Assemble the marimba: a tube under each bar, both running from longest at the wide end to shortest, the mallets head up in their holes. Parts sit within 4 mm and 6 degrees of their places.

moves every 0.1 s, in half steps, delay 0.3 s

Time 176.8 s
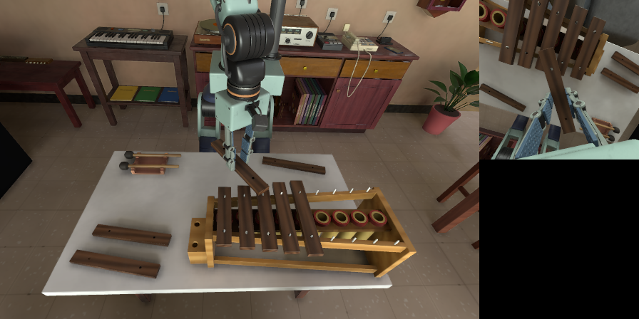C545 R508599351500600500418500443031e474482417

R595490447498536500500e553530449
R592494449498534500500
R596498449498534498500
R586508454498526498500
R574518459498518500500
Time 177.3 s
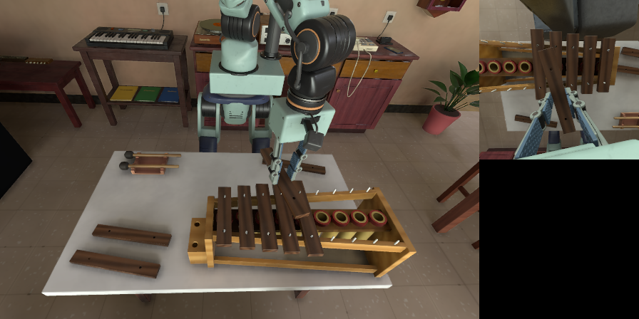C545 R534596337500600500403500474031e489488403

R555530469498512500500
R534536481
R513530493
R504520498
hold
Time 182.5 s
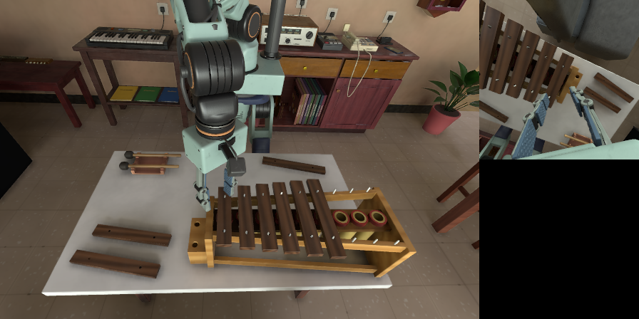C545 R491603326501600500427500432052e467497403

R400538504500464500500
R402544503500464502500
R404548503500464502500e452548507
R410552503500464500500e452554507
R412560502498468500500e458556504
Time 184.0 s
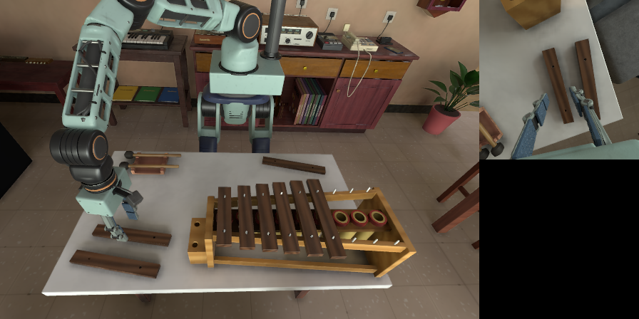C545 R433643328500600500488500401052e439531405

hold
R500510500
R500520500
R500530498
R500532498500500498500
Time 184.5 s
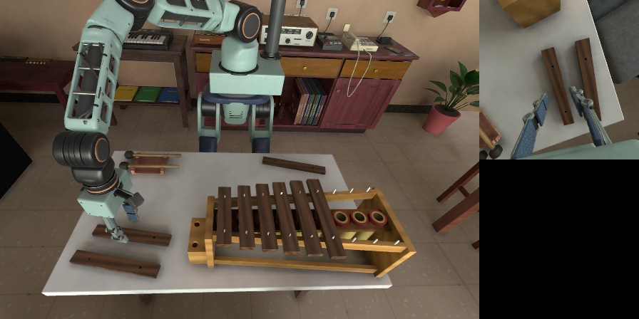C545 R433644328500600500487500401052e439531405

R500526500
R500518500500500500470
R500508498
hold
R500502500
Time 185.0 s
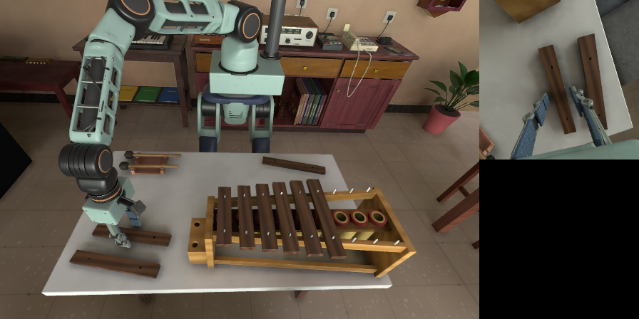C545 R433651328501600500487500401052e439536403

hold
hold
R500490502
R500472502
R500444500e494470517
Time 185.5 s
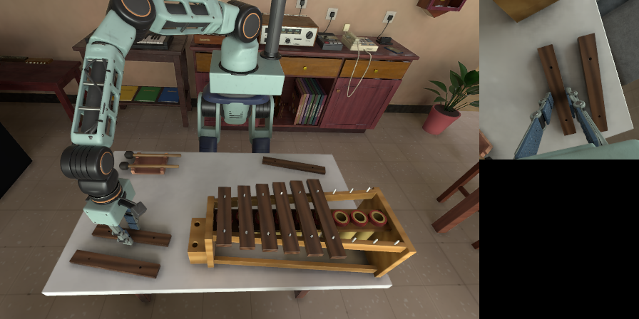C545 R433652327500600500487500401031e439537403

R500420498e498456518
R500404500e504444518
R502398500e506444518
R510400499
R524406498500502500500
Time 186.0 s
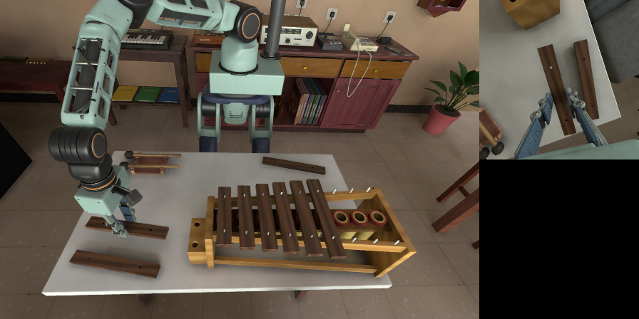C545 R433638327500600499487499401031e439530406

R550418499502508500500
R574432499502514500500
R590448495500522500500
R598458497500528500500e538458494
R602466496500534498500e539464492
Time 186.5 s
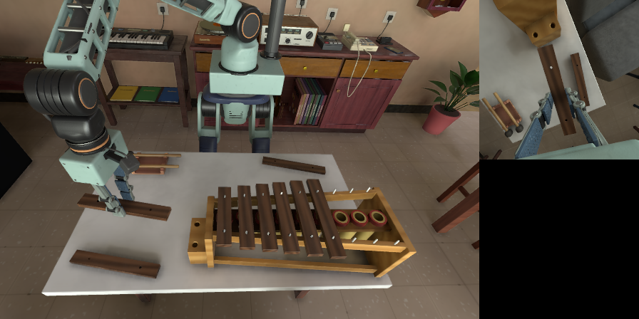C545 R438615327500600500485500401031e443514410

R602474496500536498500e543468488
R604478496500536500500e547470485
R604482498500536500500
R604484496500536498500
R606484496500536498500
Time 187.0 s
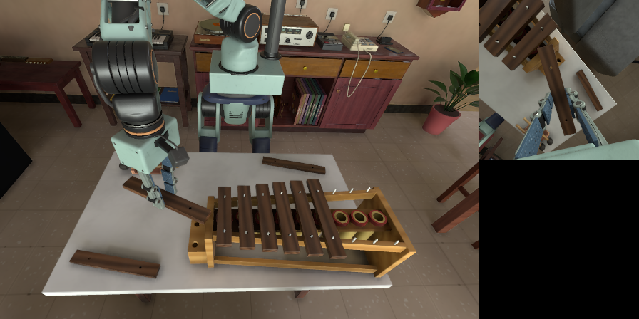C545 R468603326500600500456499410031e454502408

R604484496500534500500
R604484498500534500500
R606484498500536498500e554492481
R606484496500536498500e554494481
R604486496500536500500e556496481
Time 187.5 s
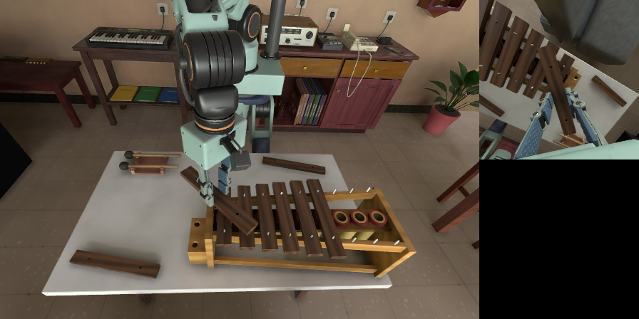C545 R493599326500600500431500428031e469496403

R608488496500538500500e560498480
R608488496498536500500e562502480
R604490498498536500500
R606492498500536498500
R606496496500534498500
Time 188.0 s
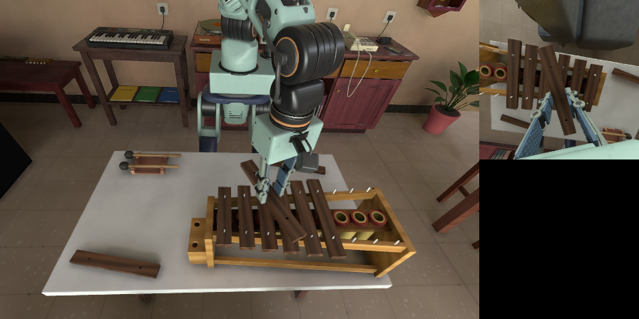C545 R523595325500600500411500455031e485494398

R604502496500532500500
R604506496498528500500
R596516497498520498500
R578524499498512498500
R550536499e530530481
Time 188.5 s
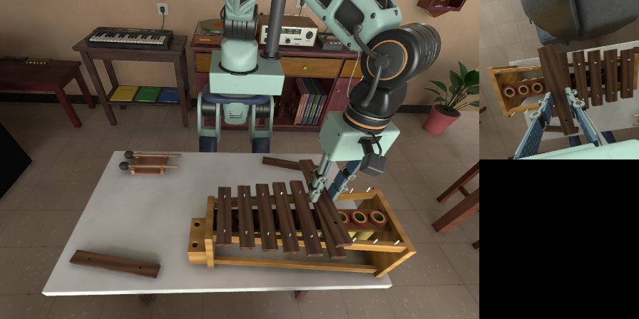C545 R554594325500600501401500489031e503497393

R524540500e512526483
R506532497
R502522500
hold
R498502500
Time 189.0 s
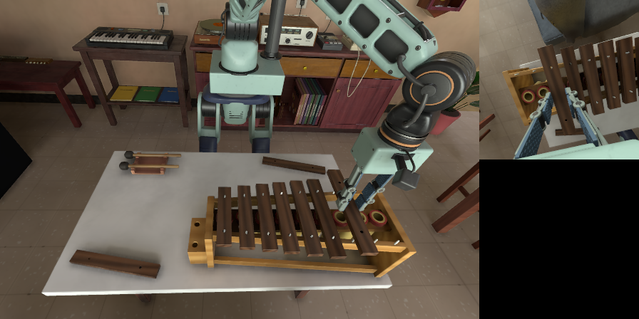C545 R569603324500600500400500497031e515505388

R498500500
hold
hold
R500500500500502502500
hold
hold
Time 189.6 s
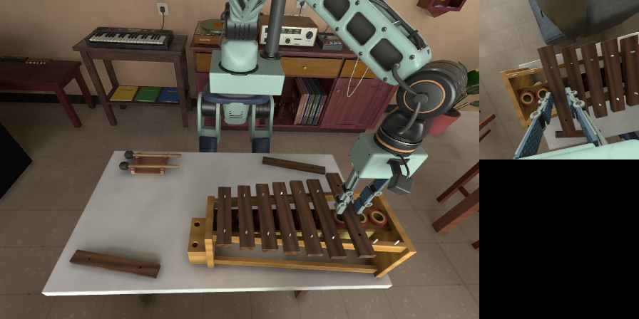C545 R569605324501600500400501497031e515506388

R500502502
R500506502
R500512502
R500516502
R500516502
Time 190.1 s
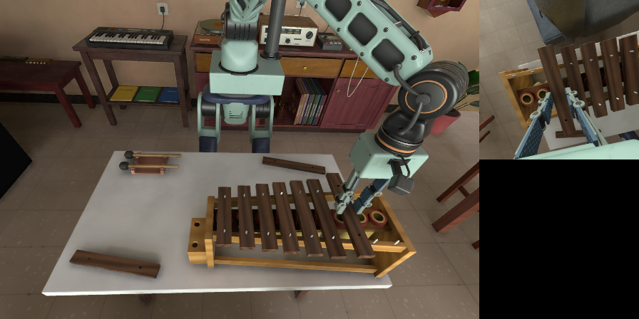C545 R569605324500600500400500497031e515506388

R500516500
R500514500
R500512500
hold
hold
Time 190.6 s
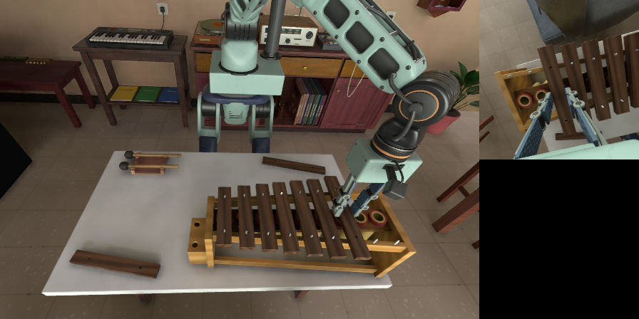C545 R569609325500600500400500497031e516507387

hold
R500500500500500500510
R500500500500500500505
hold
hold
R502494500
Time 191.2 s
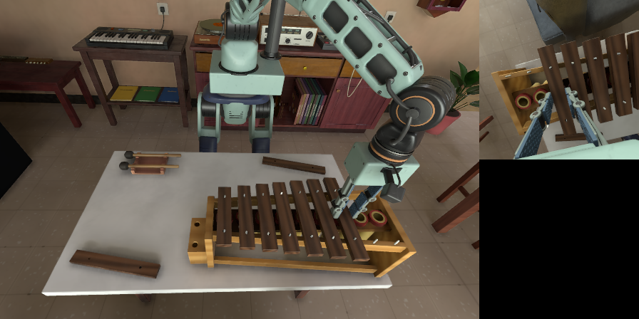C545 R569611325500600500400500497031e516508387

R502482500
R500460498500500500516
R494436499
R476430498
R447438495
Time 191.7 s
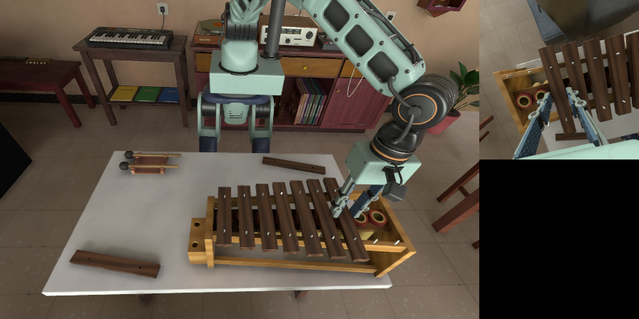C545 R569609325500600500400500497036e516507387

R421456491500498500500e445472515
R403476489502494500500
R392492488502486500500
R390502486500476500500
R392510488500470502500
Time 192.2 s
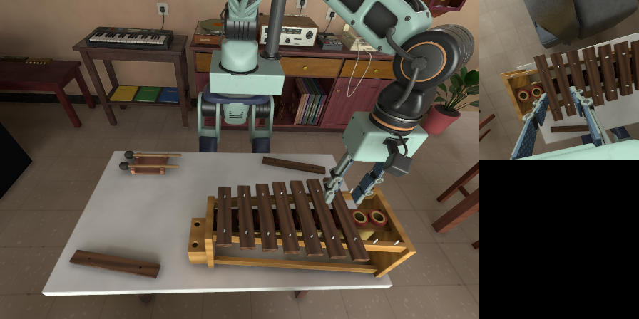C545 R559593324500600499400500497052e508499392

R392514488500466502500
R392518486500466502500
R392522488500466502500e438512504
R392524488500464502500e438518502
R394526488500464502500e442520504
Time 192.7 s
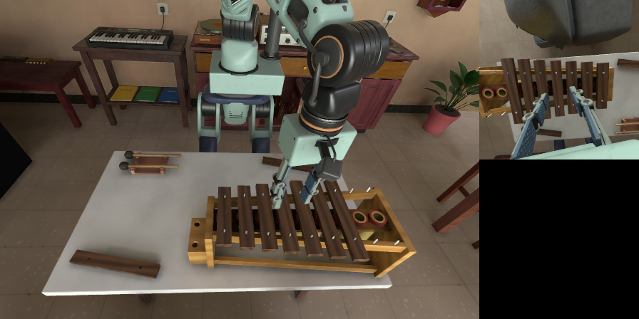C545 R530594320500600499403500474052e492496395

R392526488500464502500
R394528488500464502500
R396530488498466502500
R398532488498466502500
R398532488498466500500
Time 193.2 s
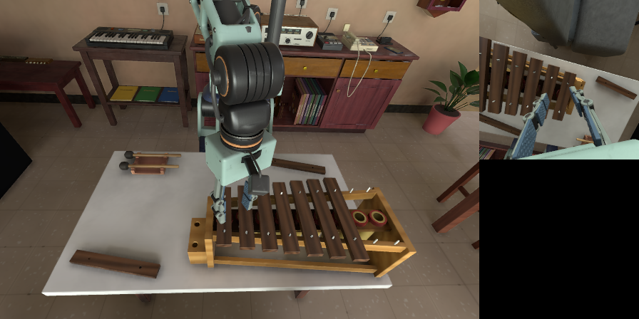C545 R501600316499600499417498444052e475501396

R398534488500466500500e446542503
R397536490500464502500e448546503
R399540490498464502500e456546502
R403544489498466502500e460552502
R402548487498466502500
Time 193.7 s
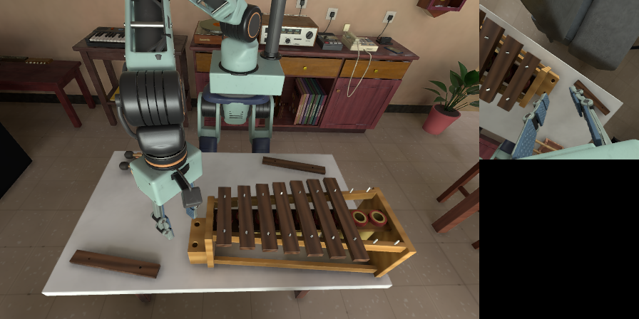C545 R472609313499600498439498420052e461510397

R406554487498464500500
R410560488498466500500
R421564491498472502500
R433570492498480502500
R451566493498488502500
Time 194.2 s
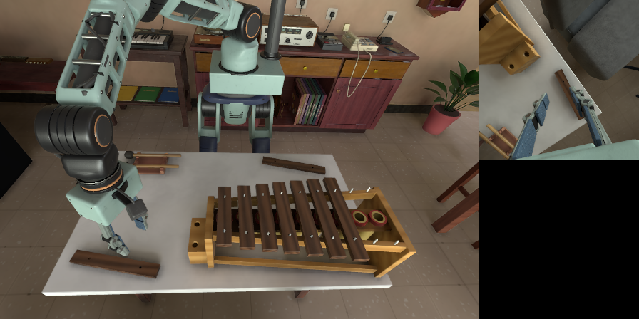C545 R448620310499600496466496406052e451526396

R469562495
R487544495
R496530498
R498516498
hold
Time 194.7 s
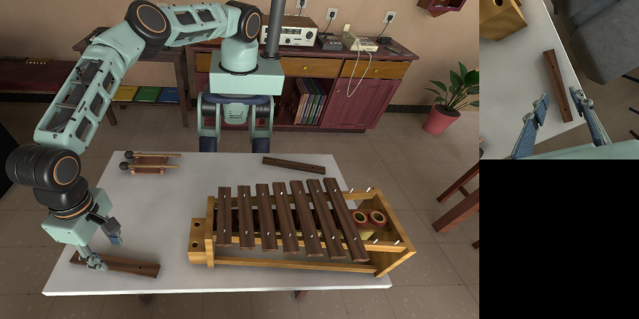C545 R429639308500600496485496401052e449544393

R500500500
hold
hold
hold
R498510500
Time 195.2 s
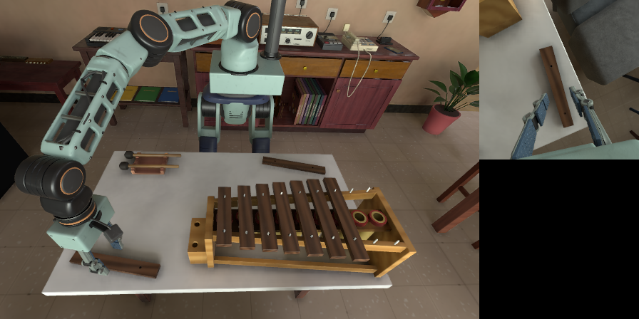C545 R429643308499600495485495401052e450547392

R498520502
R500530502
R500532500
R500526500
R500516500498500500471
R500508500
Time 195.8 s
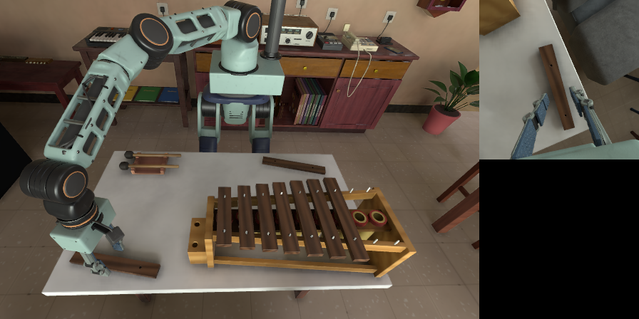C545 R428647308499600495485495401052e450549392

R500504500
hold
R500502500
hold
hold
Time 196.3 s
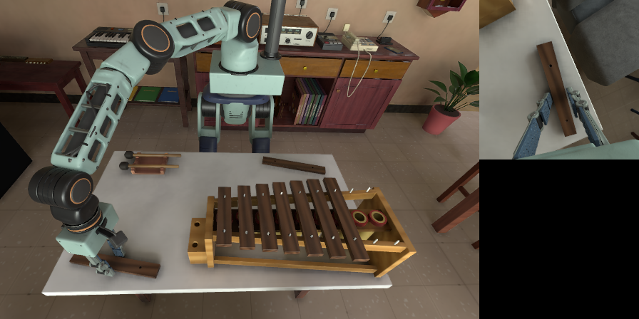C545 R428651308499600494485494401032e450551392

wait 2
R500488500
R500472500
R498440500
R500416500e489452509
R500398500
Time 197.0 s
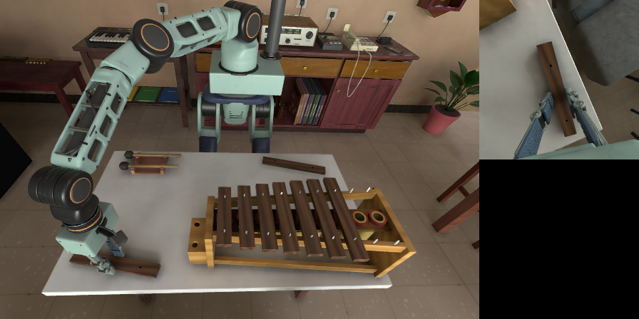C545 R428650308499600494485494401031e450551392

R506394499
R524398502
R547408506
R569420507502502500500
R585436510502506500500e515438515
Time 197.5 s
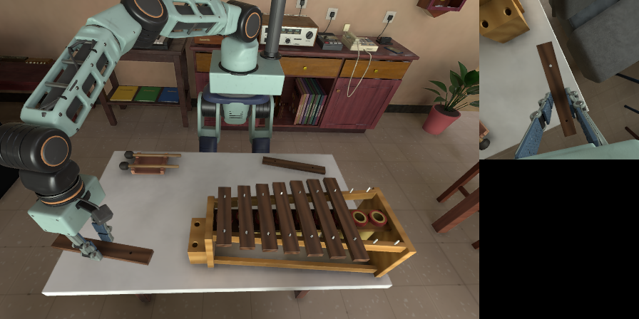C545 R429626308499600494485494401031e448536395

R595452509502514500500
R599460511500524498500
R601466510500530498500
R604474512500534498500
R608478512500536500500
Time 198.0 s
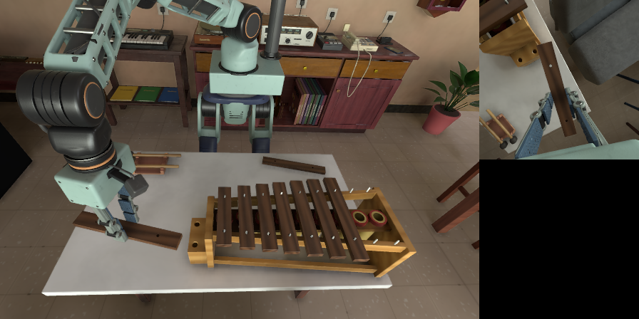C545 R451608310498600495477494403031e452518399

R606480512502536500500e546466494
R607480510502536500500e547472491
R605482510500536500500e551474491
R608482512500538498500
R606480512500538498500
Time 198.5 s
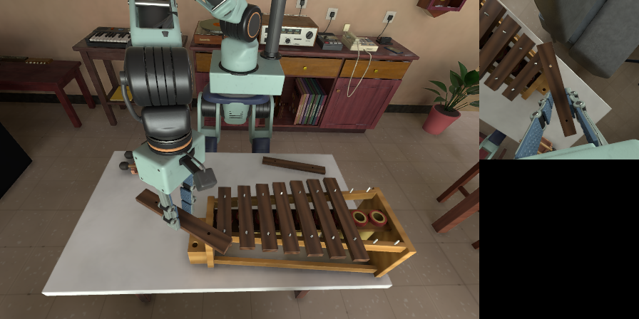C545 R479601314497600496447494415031e463505399

R604482512500536500500
R608482512500536500500
R606484512500536500500
R605482510500536498500e557496489
R606484512500536500500e557500489
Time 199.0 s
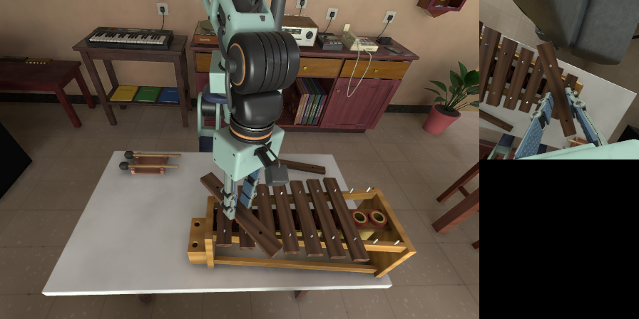C545 R508596317496600497421495438031e479498397

R610486512500536500500e561502488
R608490512500536500500e563506488
R608492512500536498500
R608494512498534498500
R610496512498530498500
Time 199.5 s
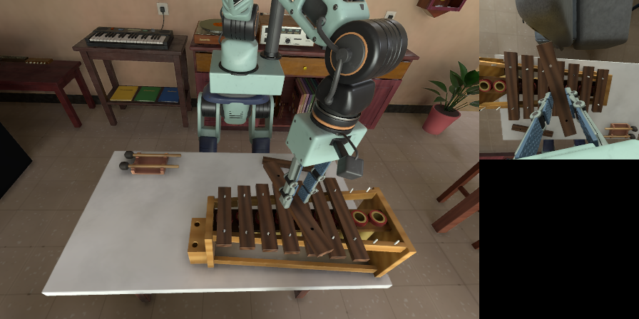C545 R538592320495600499405495468031e496497394

R608502512500522500500
R606512512500514500500
R593524511
R577534509
R547544506e527534485
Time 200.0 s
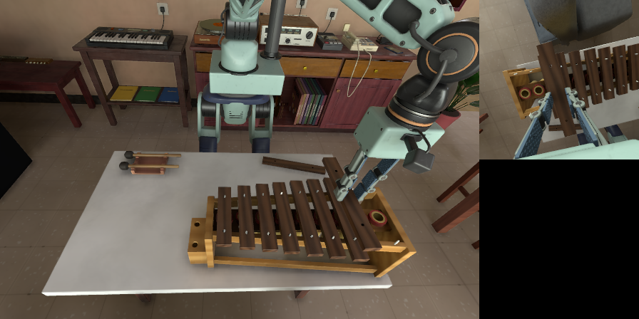C545 R564591324495600500400495493031e515501391

R520548502
R504538500
R500522500
R500510500
hold
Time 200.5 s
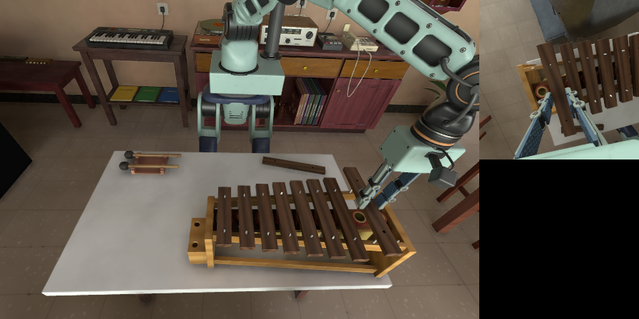C545 R581602326495600500400495496031e526510388

hold
hold
R500502498500502500500
R500508498
R500514498
R500516500
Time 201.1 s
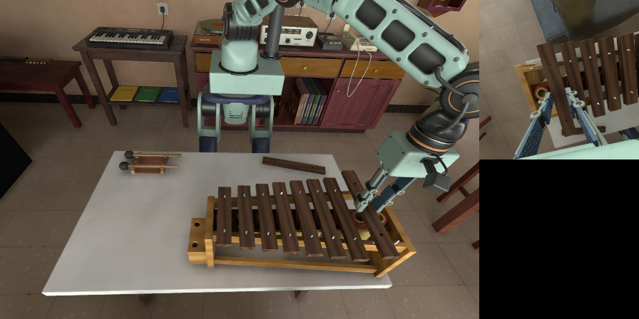C545 R581605326495600500400495496031e526511387

R500516500
R500516500
R500514498
R500512500
hold
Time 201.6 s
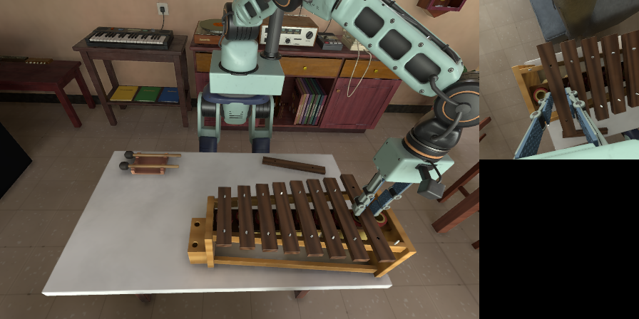C545 R581609325495600500400495497031e527513386

hold
R500504500500500500510
R500504500500500500504
hold
hold
R500496500
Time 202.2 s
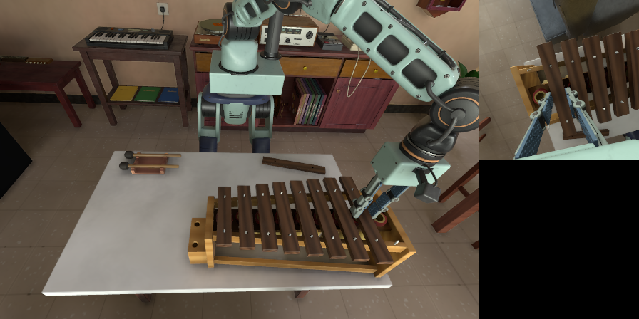C545 R581610325495600500400495497032e527514386

R500486500
R502472500500500500517
R500452504
R499436510500496500500
R491442531500490500500
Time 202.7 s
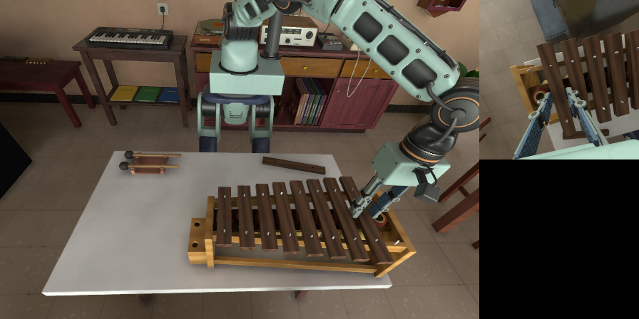C545 R581610325495600500400495497035e527513386

R487464553500482500500
R483488570500474500500e458444528
R479506578502466500500
R480518580502464500500
R481524578502464498500
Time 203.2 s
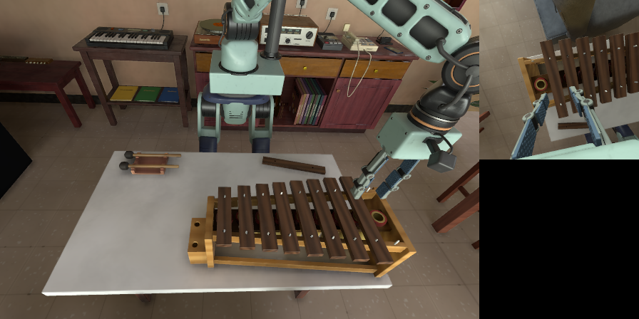C545 R580597332495600499401495489052e523502392

R481528576502464498500
R481532574504464500500
R483536574504462500500
R483536574502462500500e479486512
R481536574502464500500
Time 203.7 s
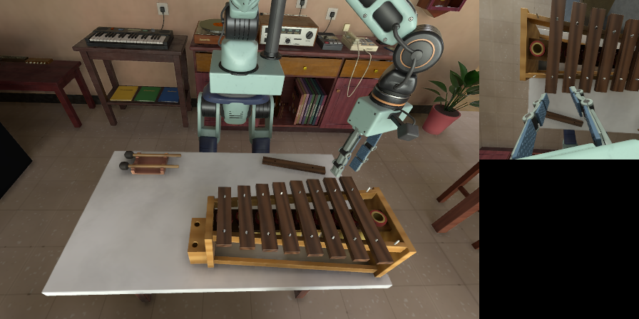C545 R574601353497600498410496458052e513490400

R483538572502464500500
R483540572502464498500
R483542570504464498500
R483546570504464500500
R484548566502464500500
